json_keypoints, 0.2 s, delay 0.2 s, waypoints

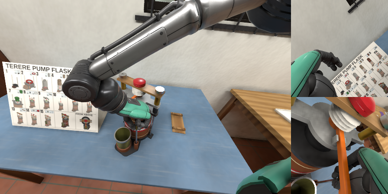R 378 -79 171, -13 1 -99, 18 -98 -3, 0, tips 16 39 125, 23 52 125, 6 56 125, -9 41 60, -21 40 55. L 428 370 471, 29 -20 -94, -76 54 -35, 72, tips 15 -3 125, 24 -90 125, 6 -90 125, -10 -41 66, -22 -39 60. Base. Head -19 27. Camera 191 -29 468, 71 -29 -64, -31 -95 8
{"right": {"points": [394.3, -79.9, 290.4, 376.4, -69.3, 171.8, 380.1, -88.9, 171.1], "thumb": [15.6, 39.2, 124.6], "index": [22.9, 51.7, 124.7], "middle": [6.1, 55.7, 125.4], "ring": [-9.5, 41.0, 60.3], "little": [-21.0, 40.2, 54.6]}, "left": {"points": [393.4, 394.0, 583.5, 393.2, 394.9, 455.0, 463.3, 345.3, 487.2], "thumb": [15.0, -3.4, 124.5], "index": [24.0, -89.8, 125.5], "middle": [6.3, -90.5, 125.5], "ring": [-9.7, -40.6, 65.9], "little": [-21.5, -39.1, 59.9]}, "base": [0.0, 0.0, 0.000], "head": [-0.327, 0.474]}

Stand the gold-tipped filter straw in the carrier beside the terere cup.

{"right": {"points": [393.3, -80.3, 287.2, 375.6, -69.5, 168.5, 379.3, -89.2, 167.9], "thumb": [14.9, 42.4, 123.6], "index": [22.8, 51.4, 124.6], "middle": [6.5, 52.8, 124.5], "ring": [-9.6, 41.1, 61.1], "little": [-21.5, 40.2, 55.4]}, "left": {"points": [393.6, 394.1, 583.7, 393.2, 394.6, 455.3, 462.7, 344.2, 487.5], "thumb": [15.1, -2.2, 124.5], "index": [23.9, -89.4, 125.4], "middle": [6.3, -89.8, 125.5], "ring": [-9.7, -40.8, 66.1], "little": [-21.4, -39.1, 59.9]}, "head": [-0.320, 0.477]}
